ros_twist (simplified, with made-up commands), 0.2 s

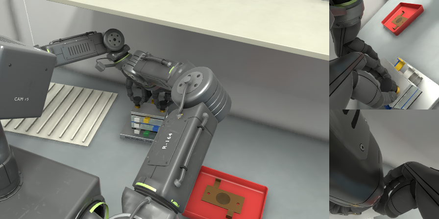R 628 -45 925, 0 0 -100, 87 -49 0, 20, tips 12 22 104, 20 56 105, 4 55 106, -8 35 48, -18 35 43. L 615 38 925, 0 1 -100, 2 100 0, 21, tips 14 -22 104, 20 -56 106, 6 -55 105, -8 -35 48, -18 -35 43. Base. Camera -169 -349 1575, 74 27 -62, 38 -92 4

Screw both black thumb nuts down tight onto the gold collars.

right_twist: {linear: {x: 0.000, y: 0.000, z: 0.000}, angular: {x: 0.00, y: 0.00, z: 0.02}}
right_gripper: {position: 0.006}
right_thumb: {thumb_x: -0.013, thumb_y: -0.063, thumb_z: 0.018}
right_index: {index_x: 0.003, index_y: 0.033, index_z: 0.008}
right_middle: {middle_x: -0.001, middle_y: 0.035, middle_z: 0.013}
right_ring: {ring_x: 0.000, ring_y: 0.000, ring_z: 0.000}
right_little: {little_x: 0.000, little_y: 0.000, little_z: 0.000}
left_twist: {linear: {x: 0.000, y: 0.000, z: 0.000}, angular: {x: 0.00, y: 0.00, z: 0.01}}
left_gripper: {position: 0.007}
left_thumb: {thumb_x: 0.020, thumb_y: 0.058, thumb_z: 0.019}
left_index: {index_x: 0.005, index_y: -0.037, index_z: 0.009}
left_middle: {middle_x: 0.001, middle_y: -0.026, middle_z: 0.009}
left_ring: {ring_x: 0.000, ring_y: 0.000, ring_z: 0.000}
left_little: {little_x: 0.000, little_y: 0.000, little_z: 0.000}
cmd_vel: {linear: {x: 0.000, y: 0.000}, angular: {z: 0.00}}
